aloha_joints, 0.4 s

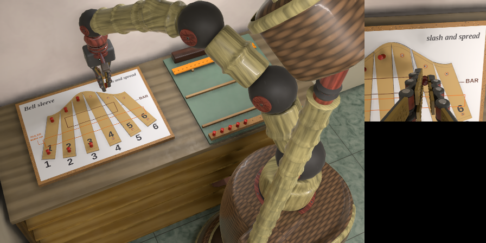R joints -14 33 23 67 0 57 32, 712 174 109, 0 -1 -100, -30 -95 1, 8. Torso joints 31. Base. Camera -182 636 1291, 42 -39 -82, -66 -75 3
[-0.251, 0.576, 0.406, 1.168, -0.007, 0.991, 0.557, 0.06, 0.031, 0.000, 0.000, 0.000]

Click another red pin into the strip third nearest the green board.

[-0.283, 0.760, 0.344, 0.989, -0.003, 1.037, 0.587, 0.00, 0.031, 0.000, 0.000, 0.000]
